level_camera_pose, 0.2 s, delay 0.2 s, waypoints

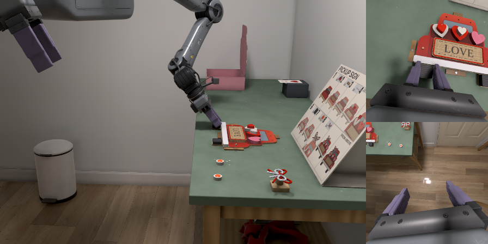R -248 95 687, 43 90 6, 16 -1 -99, 94. L 134 427 1371, 60 80 -4, -6 0 -100, 33. Camera 456, 0 30 95, 100 0 0
R438524422543590506516499401094 L533607593560580496494500400033

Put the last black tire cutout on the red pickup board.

R438524422543590505515499401094 L534609593560580496494500400022
